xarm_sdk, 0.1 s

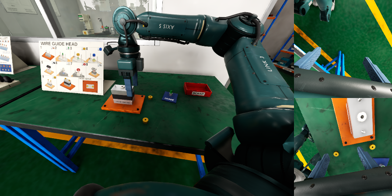R 433 -150 141, -1 1 -100, 80 -59 -2, 72. L 264 387 240, 0 0 -100, 0 100 0, 110. Base. Head -28 37. Camera 106 -41 346, 71 -37 -60, -47 -88 0
right.set_servo_cartesian([433.1, -149.6, 141.0, -179.1, 0.1, 53.5])
right.set_gripper_position(559)
left.set_servo_cartesian([264.3, 387.4, 240.0, 179.9, 0.1, 180.0])
left.set_gripper_position(850)
base.move(0.0, 0.0, 0.0)
head.move(-28.0, 37.0)

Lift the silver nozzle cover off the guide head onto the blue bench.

right.set_servo_cartesian([481.9, -137.6, 140.8, -179.7, -0.1, 53.5])
left.set_servo_cartesian([264.3, 387.5, 240.1, 179.9, 0.0, 180.0])
base.move(-0.2, 0.0, 0.0)
